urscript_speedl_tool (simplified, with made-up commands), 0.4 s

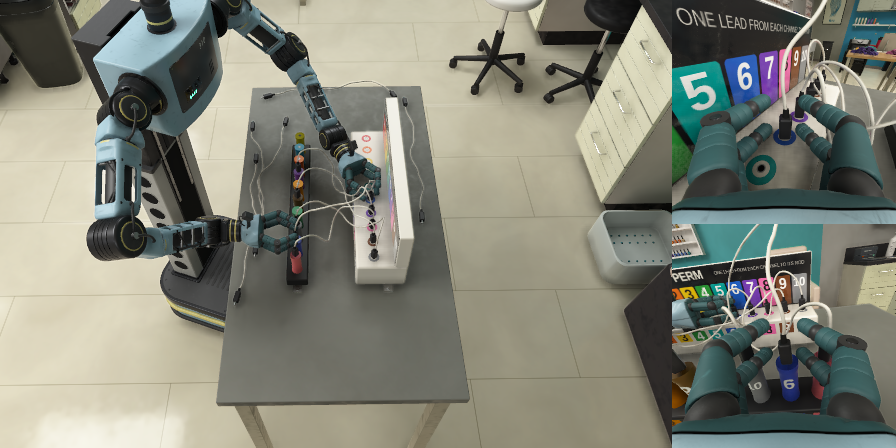R -116 1165 800, 100 6 1, 1 10 -100, 28, tips 19 -23 131, 19 21 131, -19 22 131, -19 -21 131. L 96 1182 957, 48 8 -87, -87 -3 -48, 28, tips 18 23 131, 19 -21 131, -19 -22 131, -19 22 131. Base. Camera 1306, 0 82 58, 100 0 0

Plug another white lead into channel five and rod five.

right: speedl(in_tool([0.012, -0.001, -0.062, 0.00, 0.00, 0.00]), a=5)
right: rq_move(190)
right: set_thumb([0.000, 0.003, -0.001])
right: set_index([0.000, -0.005, -0.003])
right: set_middle([0.000, -0.003, -0.002])
right: set_ring([0.000, 0.002, -0.001])
left: speedl(in_tool([0.026, 0.001, -0.124, 0.00, -0.17, -0.02]), a=5)
left: rq_move(190)
left: set_thumb([0.000, 0.000, 0.000])
left: set_index([0.000, 0.004, -0.003])
left: set_middle([0.000, 0.003, -0.001])
left: set_ring([0.000, -0.003, -0.001])
set_base([0.000, 0.000, 0.000])
